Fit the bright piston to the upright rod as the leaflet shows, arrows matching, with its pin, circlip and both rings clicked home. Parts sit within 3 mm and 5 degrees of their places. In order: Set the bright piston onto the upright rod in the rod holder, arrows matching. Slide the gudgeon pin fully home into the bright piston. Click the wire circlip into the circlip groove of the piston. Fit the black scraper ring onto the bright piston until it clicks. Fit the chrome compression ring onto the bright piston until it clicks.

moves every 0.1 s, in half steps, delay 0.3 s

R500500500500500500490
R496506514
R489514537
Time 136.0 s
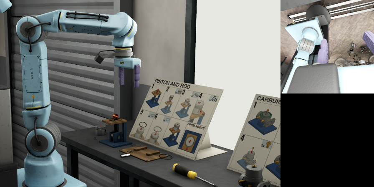C510 R481564650500600501565500424072e399515659

R478524566
R472532586
R467538603
R466540609
R465540607
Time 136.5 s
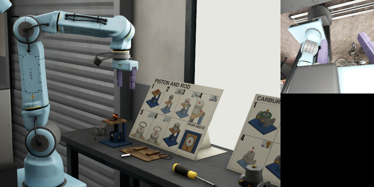C510 R478568660500600501565500424062e396516660

R465540607
R466540609
R466540609500500500500
R465540607
R465540607
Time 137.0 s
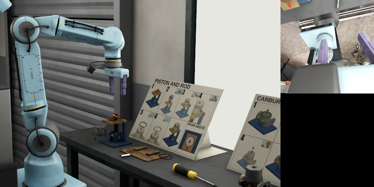C510 R469579690500600500565500424062e393516660

R468540607
R468540610502500499500
R468540610
R468540610
R469540609
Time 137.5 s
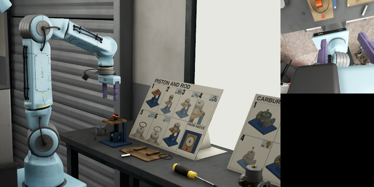C510 R459590719500600500565500424062e402515663

R468540610
R468542605503500500500
R470548601
R477560587e564536574
R484574567e555536569
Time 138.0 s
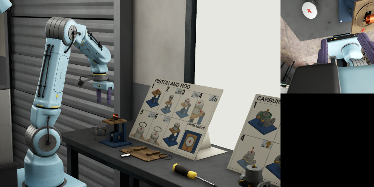C510 R450601749500600500565500424062e422518676

R491574540
R497564518
R502544506
hold
hold
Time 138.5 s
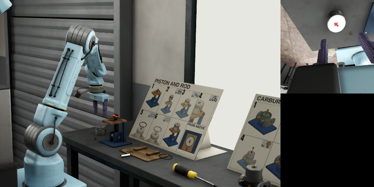C510 R444618767500600500565500424062e437526694

hold
R500500500
R500506500
R501524502
R505542503
R504546502
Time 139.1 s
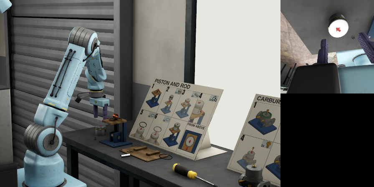C510 R445622767500600501565500424062e439528697

R503540500
R502534499
R503530498
R503518498
hold
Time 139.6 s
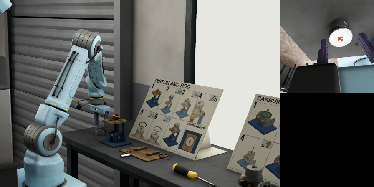C510 R445632767500600501565500424062e442531701

hold
R499498498500502500477
hold
R500500500
hold
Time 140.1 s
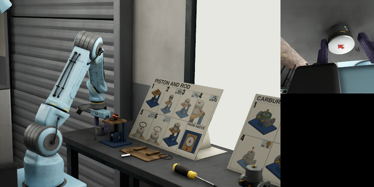C510 R446636767500600501565500424062e443533703

hold
hold
hold
hold
R502476499500496500500
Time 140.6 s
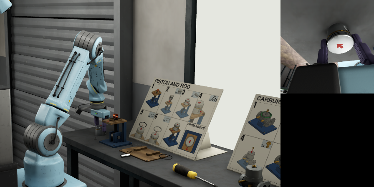C510 R446636767500600500564500423049e443533703

R503446495500490500500
R509418480500472500500
R517404466500450500500
R520404458500438500500e483468427
R522416457497432500500
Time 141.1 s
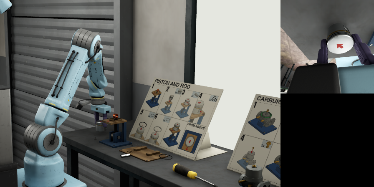C510 R446628766500600501569500427049e441530700

R525436454497428500500
R524454450498426501500
R526470449498422501500
R527482450500422500500
R526488449500420500500
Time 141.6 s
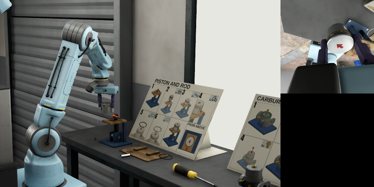C510 R452607756500600500596500473049e436522682

R527488450500422500500e487492464
R525488452498424501500
R527488450498426501500
R525488452500426500500
R525488452500426500500
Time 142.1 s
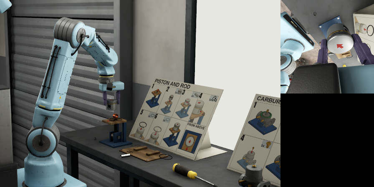C510 R459601742499600501589500545049e431519671

R524488453500426500500
R523490456498428501500
R522494457498434501500
R517510466498450501500e497500490
R509520480500468500500
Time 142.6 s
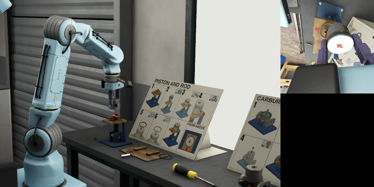C510 R466598727499600500534500594049e423517665

R508516491500484500500
hold
hold
hold
R499512498
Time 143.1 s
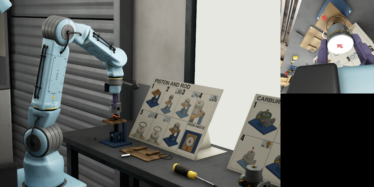C510 R469600721499600500501500600049e422517663

R500526497
R502530499503500500500
R500528500
R500522500
R500518500
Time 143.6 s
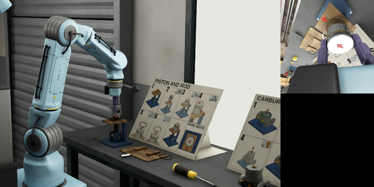C510 R470604721499600500501500600049e425517662

R500510500
hold
hold
R500500500
R500500500500500500513
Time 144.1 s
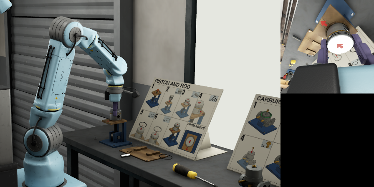C510 R469609721499600501501499600049e429518661

hold
hold
hold
hold
hold
R500476497
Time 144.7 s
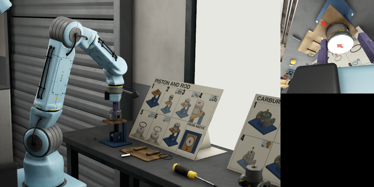C510 R469609721499600501501499600062e429518661

R501454492500506500500
R501446482499528498500
R505450471500554500500
R508464463500570500500
R509484460500576500500
R509504457498578501500
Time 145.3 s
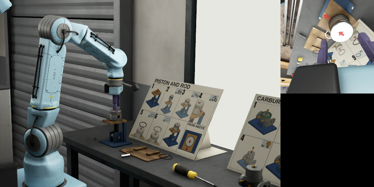C510 R470601719500600501510499599062e419516664

R508520458497578500500
R510534458499578498500e495500509
R509540457499578498500
R509544457499578498500
R509544460502576499500
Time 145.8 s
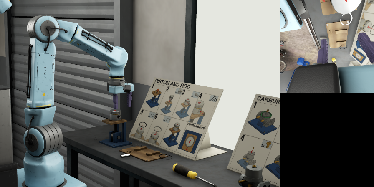C510 R472599707500600500577500564062e407516669

R508544458500578497500
R509542457499578498500
R509542460499574498500
R510540461500574500500
R507536464500570500500
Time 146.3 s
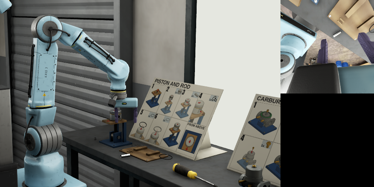C510 R474609696500600501600500502062e410516668

R508534465499566498500
R507532467499562498500
R508528468499558498500
R506524472499550498500
R503518482500538500500
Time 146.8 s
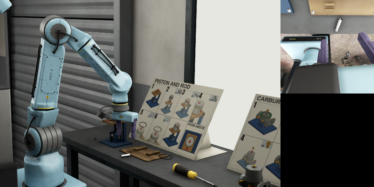C510 R477620686500600500579500439062e420516659

R501510489500520500500
hold
R500500500
R500500500500500500500
R500502500500500500461
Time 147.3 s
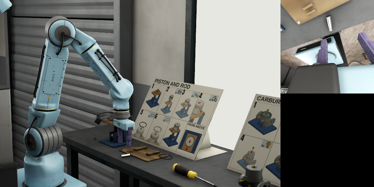C510 R478626679500600500549500413062e425517655

R500520500e525506480
R503538500
R504548499
R500548500502500499500
R500542500
R500532497
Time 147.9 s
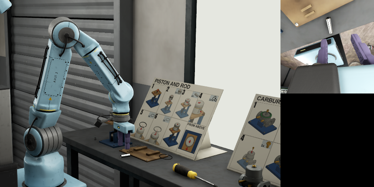C510 R478630679500600500549500413042e430519652

R502516499
hold
R500500500
hold
R500500500500498500477
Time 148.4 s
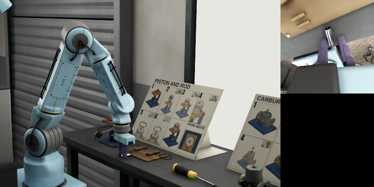C510 R478640679500600500549500413023e441522650

hold
hold
hold
hold
hold
hold
